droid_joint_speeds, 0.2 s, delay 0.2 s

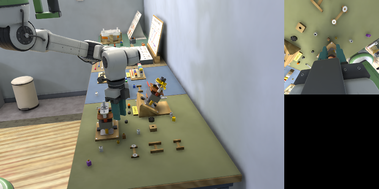R joints -52 67 93 120 -69 -99 -30, 672 -64 123, 0 0 -100, -59 -80 0, 30. Torso joints 435. Base. Camera 688 -992 608, 8 91 -40, 99 -11 -6

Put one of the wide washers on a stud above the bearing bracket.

[0.21, -0.19, -0.02, -0.25, 0.23, 0.01, -0.67, 0.68, -0.002, 0.000, 0.000, 0.00]
